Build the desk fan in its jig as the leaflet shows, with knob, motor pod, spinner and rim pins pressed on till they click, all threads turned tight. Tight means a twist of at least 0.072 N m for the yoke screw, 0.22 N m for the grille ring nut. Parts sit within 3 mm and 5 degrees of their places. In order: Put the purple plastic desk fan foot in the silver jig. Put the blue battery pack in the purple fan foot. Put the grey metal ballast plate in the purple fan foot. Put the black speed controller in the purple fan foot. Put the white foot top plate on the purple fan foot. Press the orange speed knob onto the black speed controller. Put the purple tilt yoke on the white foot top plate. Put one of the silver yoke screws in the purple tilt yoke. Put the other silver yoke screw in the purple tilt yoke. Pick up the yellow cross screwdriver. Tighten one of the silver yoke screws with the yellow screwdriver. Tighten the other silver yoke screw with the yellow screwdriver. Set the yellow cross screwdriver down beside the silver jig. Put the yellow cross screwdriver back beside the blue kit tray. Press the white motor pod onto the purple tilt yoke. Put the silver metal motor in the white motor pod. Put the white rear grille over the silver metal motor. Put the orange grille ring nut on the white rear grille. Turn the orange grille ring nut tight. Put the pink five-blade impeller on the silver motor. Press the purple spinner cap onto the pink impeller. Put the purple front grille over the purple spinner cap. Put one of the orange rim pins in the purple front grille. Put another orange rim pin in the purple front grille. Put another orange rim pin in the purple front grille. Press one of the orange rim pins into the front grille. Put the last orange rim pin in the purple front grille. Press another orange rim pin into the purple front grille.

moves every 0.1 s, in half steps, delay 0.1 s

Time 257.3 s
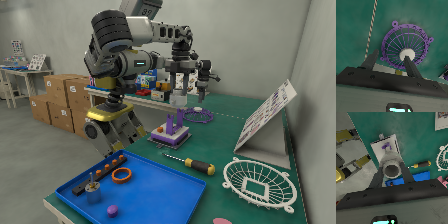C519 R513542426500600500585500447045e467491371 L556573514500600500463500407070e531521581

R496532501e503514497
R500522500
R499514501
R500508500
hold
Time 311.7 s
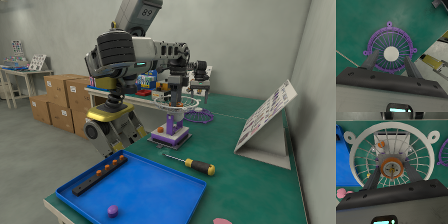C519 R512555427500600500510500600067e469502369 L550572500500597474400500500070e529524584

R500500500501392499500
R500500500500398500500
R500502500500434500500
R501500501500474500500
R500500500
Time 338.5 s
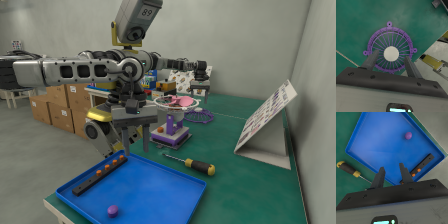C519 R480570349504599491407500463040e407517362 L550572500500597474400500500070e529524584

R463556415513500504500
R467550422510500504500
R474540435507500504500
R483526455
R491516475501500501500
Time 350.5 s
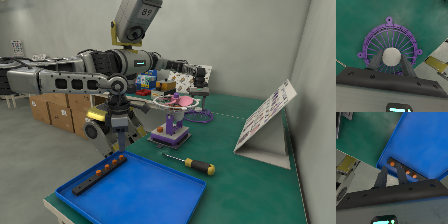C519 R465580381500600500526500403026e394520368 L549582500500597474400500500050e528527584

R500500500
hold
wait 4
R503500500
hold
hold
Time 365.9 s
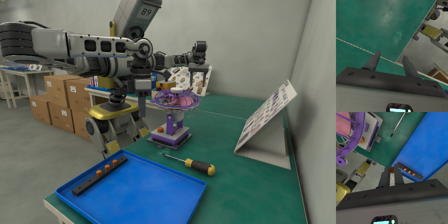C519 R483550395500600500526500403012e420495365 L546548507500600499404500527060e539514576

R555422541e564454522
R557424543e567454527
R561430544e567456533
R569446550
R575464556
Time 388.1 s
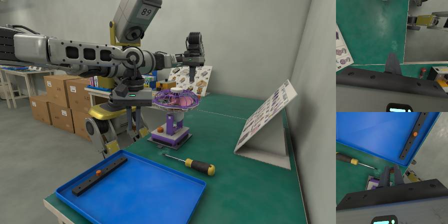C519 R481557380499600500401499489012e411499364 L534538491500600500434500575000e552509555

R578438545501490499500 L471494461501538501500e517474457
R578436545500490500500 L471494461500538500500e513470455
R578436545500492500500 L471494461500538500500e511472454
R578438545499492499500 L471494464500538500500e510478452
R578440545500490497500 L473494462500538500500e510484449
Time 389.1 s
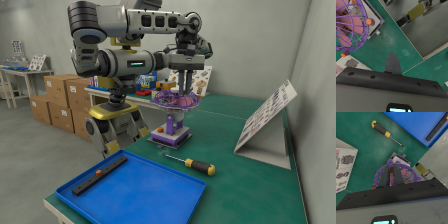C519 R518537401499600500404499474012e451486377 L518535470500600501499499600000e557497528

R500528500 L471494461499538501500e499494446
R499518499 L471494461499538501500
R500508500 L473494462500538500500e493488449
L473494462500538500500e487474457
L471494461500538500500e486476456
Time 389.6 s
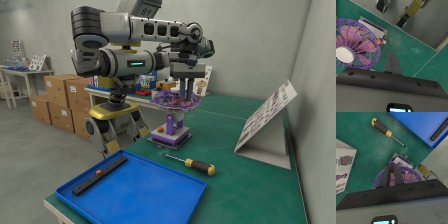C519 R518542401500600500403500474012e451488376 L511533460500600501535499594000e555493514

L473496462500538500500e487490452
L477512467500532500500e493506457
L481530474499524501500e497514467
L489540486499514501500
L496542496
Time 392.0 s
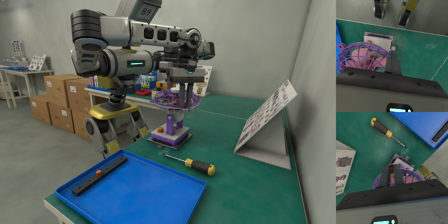C519 R518546401501600500404501474012e451490375 L505544452500600500557500582000e554498504

R500512500 L500512500
R500512500
R500514500 L500512500
R500514500
R500516500 L500512500
hold
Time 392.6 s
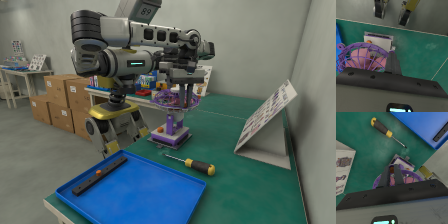C519 R518546401501600499403501474012e451490375 L505544452500600500557500582000e554498504

L500512500
R500512500 L500510500
hold
hold
R500506500 L500500500
R500502500501500501510 L500494500
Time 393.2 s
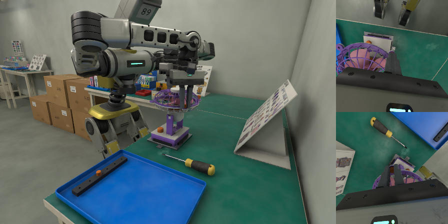C519 R518548401501600499404501474012e451491375 L505545452500600500557500582000e554498504

L500490500
L500490500
L500494500
hold
hold
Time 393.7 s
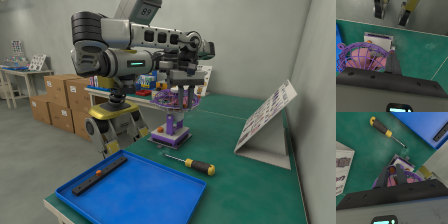C519 R518548401500600500403500474022e451491375 L505543452500600500557500582000e554498504

R500490500
R500478500
R500462500 L500500500
R494452497500498500504
R469452482500492500500
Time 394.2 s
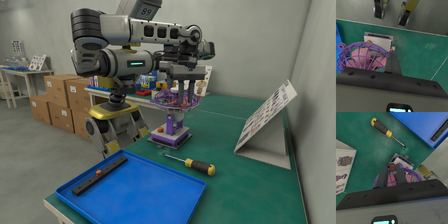C519 R518540401500600500404500473026e450488375 L505543452500600500557500582000e554498504

R442464464500486500500
R424496451500482500500
R417530447499482501500e413520464
R415552448499482501500e410530466
R418560451500482500500e413538472
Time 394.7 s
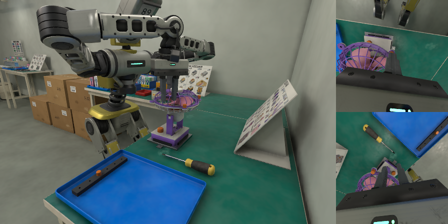C519 R499542389501600499409500459026e430491367 L505543452500600500557500582000e554498504

R421564451501482501500
R422564453500482503500
R422564453499482501500
R422564453500482500500
R421564451500484500500
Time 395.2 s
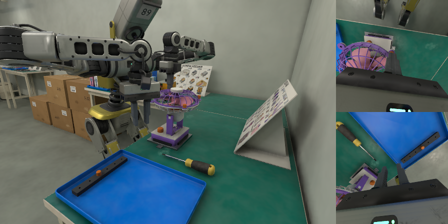C519 R477559376500600500417500444026e406504364 L505543452500600500557500582000e554498504

R422564450499484501500
R422564453499482501500
R423562454500482500500
R433554459500484500500
R444544465499488501500
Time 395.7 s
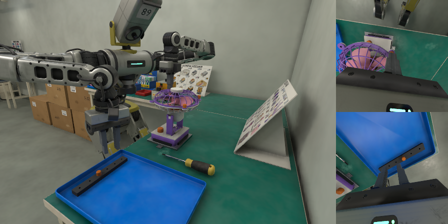C519 R457576364501600500427500432026e385513369 L505543452500600500557500582000e554498504

R462530475499492501500
R479518487500496500500
R492508494
hold
hold
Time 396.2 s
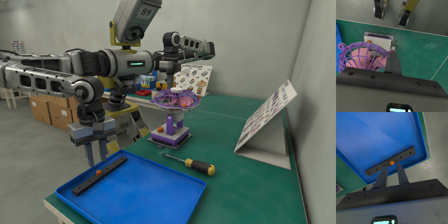C519 R452580360500600500429500429026e381515371 L505543452500600500557500582000e554498504

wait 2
R497518500
R497538500
R497544500501500501500
R500536500
R500524500
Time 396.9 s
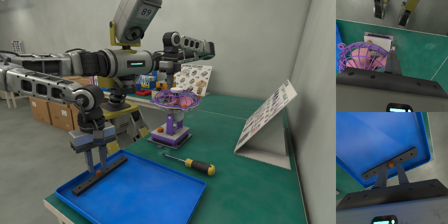C519 R451587360499600500429500429026e382516371 L505543452500600500557500582000e554498504

R500516500
hold
R500502500
hold
R500500500500500500474
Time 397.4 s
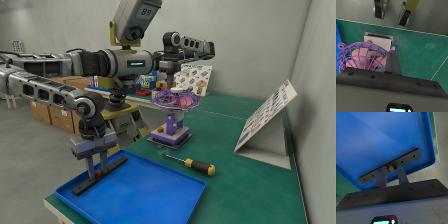C519 R451590360499600500429500429026e383516370 L505543452500600500557500582000e554498504

hold
hold
hold
hold
hold
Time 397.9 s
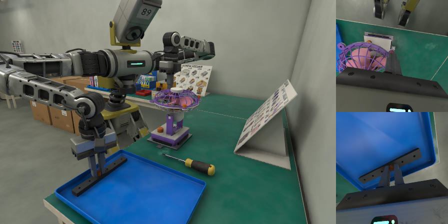C519 R451590360499600500430500429012e383516370 L505543452500600500557500582000e554498504

R500490500 L500484500
R500478500 L503466497
R500462500 L516446491501498499500
R500450503500498500500 L533438480501496499500e491466505
R509438519500490500500 L558454465500492500500e493466513
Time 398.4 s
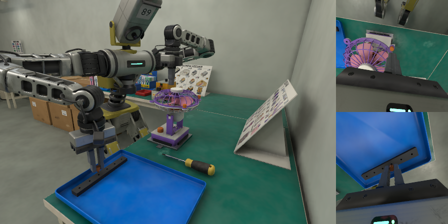C519 R451583361500600500430500429012e381516371 L508533450500600501556499583000e553493504

R519432534500482500500 L579480455500488500500e495480510
R530434552500474500500 L592496449500486500500
R538442563500468500500e533476485 L591506447500486500500
R541446569501466501500e543466481 L586518449499488499500
R539446570501466501500e551466482 L578530454499490499500
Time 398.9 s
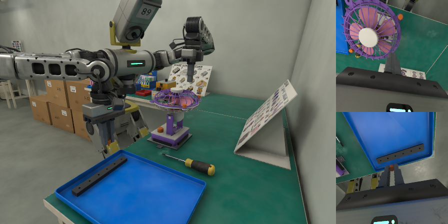C519 R459566374500600499449499414012e388510368 L530532437500600501546499589000e552492503

R538446569500466500500 L550544472499492499500
R539446570500464500500 L522552488
R539446570500464500500 L503542497
R541446569503466500500 L500526500
R539444568503466500500 L500512500
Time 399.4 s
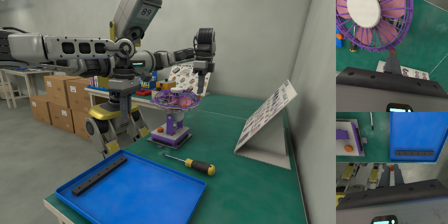C519 R470551393500600499479499402012e404501365 L537542433500600501543500590000e553498502

R538444569500466500500
R539446570500466500500e573448510
R541446569501464499500
R541446569501464499500
R538452566500468500500
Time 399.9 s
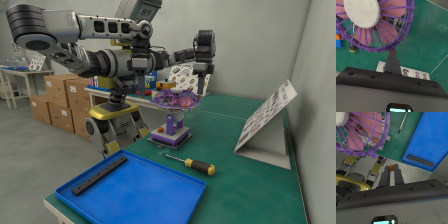C519 R480536411500600499512499401012e424488368 L537542433500600500543500590000e553498502

R530482555500474500500
R520516539500480500500
R512534519
R504536504
R500528500501500499500
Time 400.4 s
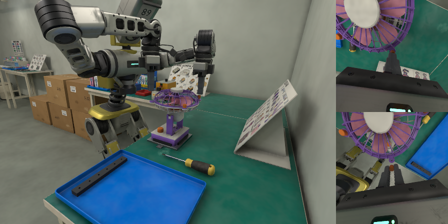C519 R485539420500600499526499403012e434487370 L537542433500600500543500590000e553498502

R499518499
R500508500e497498500
hold
R500500500
hold
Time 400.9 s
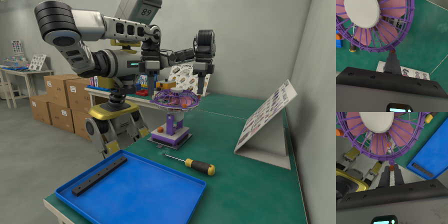C519 R485542420500600499526499404012e434487370 L537542433500600500543500590000e553498502

hold
R503510500501500501500 L500506503
R504520499 L500510503
R504518499 L501510501
R503512500
R500508500
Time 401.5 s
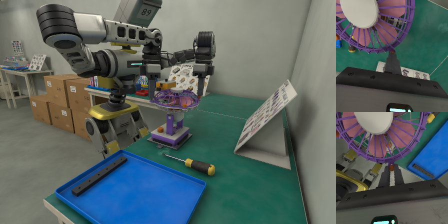C519 R486545420500600500526500404012e435489369 L537544433500600500543500590000e554499503

R500508500
hold
R500504500
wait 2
R500504500 L500504500
R500508500 L500508500
R499510499 L500512500
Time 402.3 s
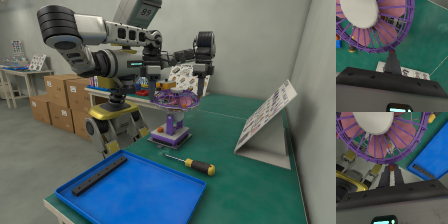C519 R486546420500600500526500403012e435490369 L537544433500600500543500590000e554499503

R499510499 L500514500
R499510499 L501514501
R500512500 L501514501
L500514500
R499512499 L500516500
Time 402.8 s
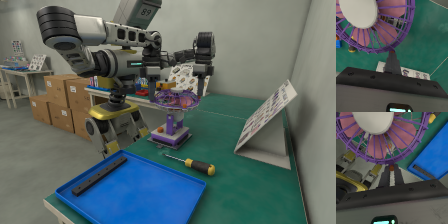C519 R486547420500600500526500404012e435490369 L537544433500600500543500590000e554499503

hold
hold
R500512500
hold
hold
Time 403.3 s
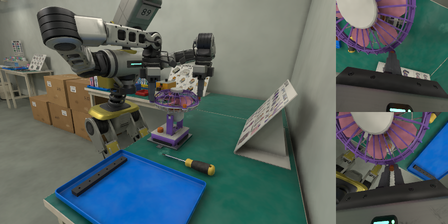C519 R486547420500600500526500404012e436490369 L537545433500600500543500590000e554500503

hold
R499502499 L500502500
R499500499500500503510 L500496500
L500490500
R500500500500500500500 L499488501
hold
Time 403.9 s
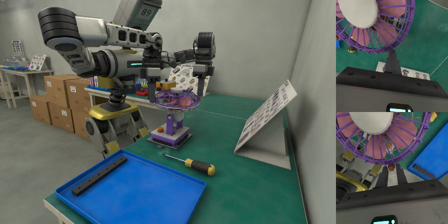C519 R486547420499600500526500404022e436490369 L537543434500600500543500590000e554499503

L500498500
hold
hold
R500492500 L500492500
R500482500 L500484500
R500472500 L500472500
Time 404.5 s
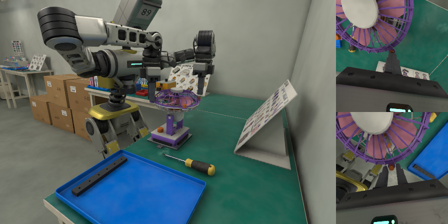C519 R486546420499600500526500404022e435490369 L537542434500600500543500590000e554498503

R497464497500500500538 L500464506500500500540
R479456478 L498458530500500500540
R456452454 L494458558500500500540
R437464436 L493470583500500500521
R428480424e390526483 L492488599
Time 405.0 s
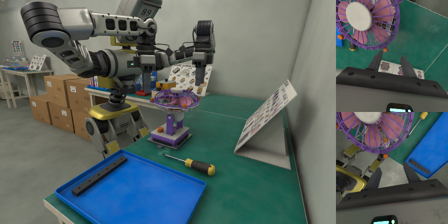C519 R478535411500600500526500403060e422490367 L536532444500600500543500590060e555494512

R424490420e386534490 L492498604
R424492420e391540498 L492498604
R433494429 L492498604
R445494442 L490498603
R463496461 L492498590
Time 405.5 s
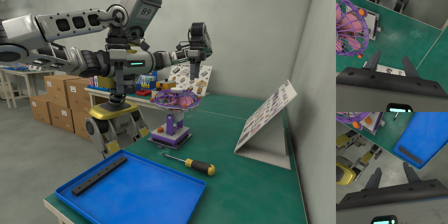C519 R460533393500600500526501404060e396500367 L534531472500600499543500590060e556497538

R478498477 L492500571
R492500488 L497500547
R497500494 L499500528
hold
R500500500
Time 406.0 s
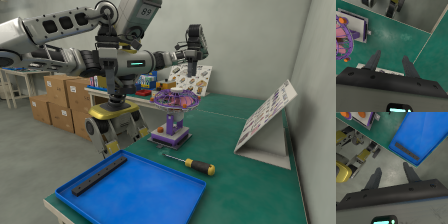C519 R456532389499600500526500404060e393501367 L533531484500600500543500590060e553500549

hold
hold
hold
hold
hold
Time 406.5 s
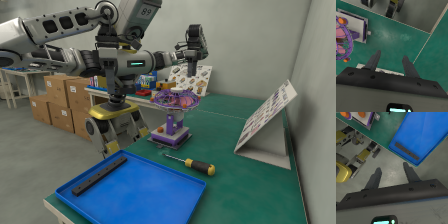C519 R456532389499600500526500404060e393501367 L533531483500600500543500590060e553499548

hold
hold
hold
hold
hold
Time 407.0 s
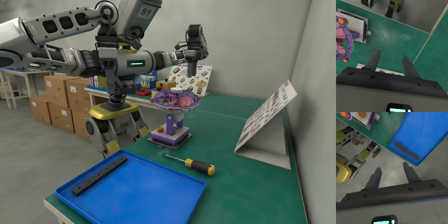C519 R457532389499600500526500404060e393501367 L533531483500600500543500590060e553499548

done
